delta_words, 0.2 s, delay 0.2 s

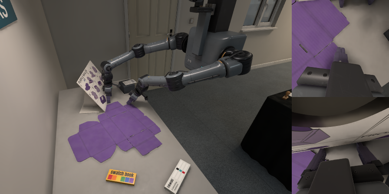R -301 747 1113, -4 100 0, -8 0 100, 94. L -129 740 1041, -55 82 14, 25 0 97, 0. Base. Camera 760, 1 55 84, 100 -2 0

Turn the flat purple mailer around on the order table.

R left 7 away 4 cw 1 tipleft 1 close 1 L right 9 down 13 near 2 tipnear 1 tipright 2 open 5
